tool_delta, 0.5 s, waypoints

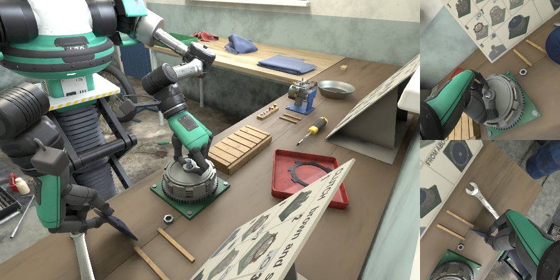R -187 345 293, 50 74 45, -50 67 -55, 0, tips 16 42 124, 17 54 125, 7 45 63, -10 43 56, -22 42 51. L -46 377 453, 0 100 -1, -75 0 66, 15, tips 17 -25 107, 17 -66 108, 6 -45 62, -10 -43 56, -22 -41 51. Base. Camera 436, 0 54 84, 100 0 0

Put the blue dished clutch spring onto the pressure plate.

R501500502500500500500t502508497i501494497m500500501r500500500l501499500 L500500500500500500504t500504500i500498500m500501501r500500500l501501501 B500500500
